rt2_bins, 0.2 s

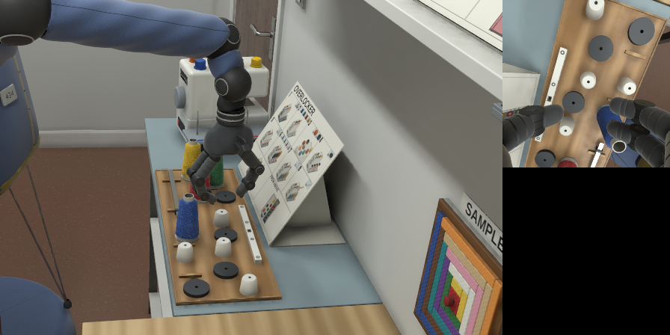R 744 -375 149, -1 0 -100, -89 -45 0, 53, tips 0 -39 166, 15 37 166, -15 37 166. Base. Camera 786 -1751 905, 1 90 -45, 100 3 8

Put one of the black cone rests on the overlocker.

0 133 96 108 129 128 122 161 128 128 128 128 128 128 128 128 128 128 128 128
